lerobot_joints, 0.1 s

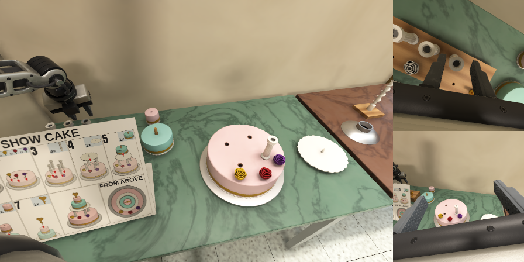R joints 5 56 75 135 -59 87 -7, 258 -308 556, 76 63 -16, 65 -73 22, 110. L joints 82 80 -101 88 -111 59 60, 449 547 162, 27 26 -93, 69 -73 0, 41. Torso joints 464. Base. Head 18 46. Camera 116 25 578, 66 21 -72, 31 -95 0
{"right_j1.pos": 4.8, "right_j2.pos": 55.6, "right_j3.pos": 74.9, "right_j4.pos": 135.4, "right_j5.pos": -59.3, "right_j6.pos": 87.1, "right_j7.pos": -7.5, "right_grip.pos": 100, "left_j1.pos": 82.4, "left_j2.pos": 80.3, "left_j3.pos": -100.5, "left_j4.pos": 88.2, "left_j5.pos": -110.7, "left_j6.pos": 59.4, "left_j7.pos": 59.8, "left_grip.pos": 37, "t1.pos": 463.7, "forward.pos": 0.0, "left.pos": 0.0, "turn_left.pos": 0.0, "pan.pos": 18.0, "tilt.pos": 46.2}

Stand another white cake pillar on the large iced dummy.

{"right_j1.pos": 4.8, "right_j2.pos": 55.6, "right_j3.pos": 74.9, "right_j4.pos": 135.4, "right_j5.pos": -59.3, "right_j6.pos": 87.1, "right_j7.pos": -7.5, "right_grip.pos": 100, "left_j1.pos": 82.2, "left_j2.pos": 80.3, "left_j3.pos": -100.6, "left_j4.pos": 88.0, "left_j5.pos": -111.1, "left_j6.pos": 59.4, "left_j7.pos": 60.5, "left_grip.pos": 37, "t1.pos": 463.7, "forward.pos": 0.0, "left.pos": 0.0, "turn_left.pos": 0.0, "pan.pos": 18.0, "tilt.pos": 46.1}
